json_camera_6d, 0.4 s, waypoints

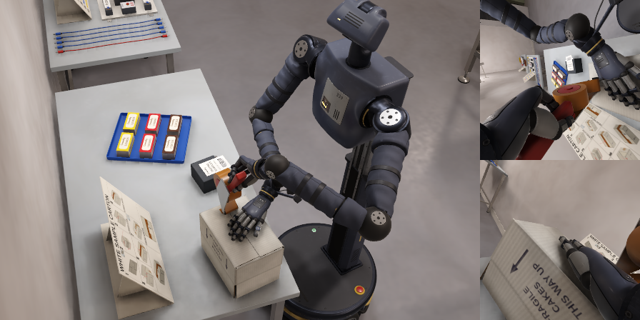R 38 261 1853, -27 87 40, -54 21 -81, 26, tips 56 104 75, 26 139 101, 4 149 106, -17 141 102, -40 123 85. L -23 77 1677, -75 53 40, -6 54 -84, 10, tips 31 -34 123, 15 -63 125, 5 -55 123, -8 -34 104, -22 -19 79. Base. Camera 1648, 2 -70 -71
{"right": {"position": [0.038, 0.261, 1.853], "rotation": [0.795, 0.441, -0.416, -0.541, 0.207, -0.815], "gripper": 0.026, "thumb": [0.056, 0.104, 0.075], "index": [0.026, 0.139, 0.101], "middle": [0.004, 0.149, 0.106], "ring": [-0.017, 0.141, 0.102], "little": [-0.040, 0.123, 0.085]}, "left": {"position": [-0.023, 0.077, 1.677], "rotation": [0.663, 0.650, 0.371, -0.061, 0.541, -0.839], "gripper": 0.010, "thumb": [0.031, -0.034, 0.123], "index": [0.015, -0.063, 0.125], "middle": [0.005, -0.055, 0.123], "ring": [-0.008, -0.034, 0.104], "little": [-0.022, -0.019, 0.079]}, "base": [0.000, 0.000, 0.000]}

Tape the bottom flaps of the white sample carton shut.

{"right": {"position": [0.079, 0.240, 1.867], "rotation": [0.797, 0.441, -0.412, -0.544, 0.226, -0.808], "gripper": 0.027, "thumb": [0.056, 0.103, 0.075], "index": [0.027, 0.143, 0.098], "middle": [0.005, 0.151, 0.104], "ring": [-0.017, 0.145, 0.098], "little": [-0.040, 0.123, 0.085]}, "left": {"position": [-0.008, 0.099, 1.660], "rotation": [0.660, 0.660, 0.359, -0.065, 0.526, -0.848], "gripper": 0.001, "thumb": [0.012, -0.060, 0.111], "index": [0.020, -0.038, 0.115], "middle": [0.005, -0.052, 0.121], "ring": [-0.005, -0.029, 0.098], "little": [-0.021, -0.019, 0.078]}, "base": [0.000, 0.000, 0.000]}
